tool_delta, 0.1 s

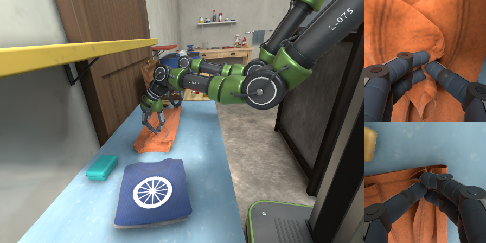R -57 353 972, 0 100 0, 100 0 -8, 0, tips 0 -7 145, 12 4 147, -12 5 147. L -137 351 670, 0 100 0, -100 0 9, 0, tips 0 9 145, 12 -4 146, -12 -4 147. Base. Camera 389, -3 43 90, 100 6 0

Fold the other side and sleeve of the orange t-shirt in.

R500501501500500500501t500524486i500481489m500479489 L501495501t500477487i500517491m500520489
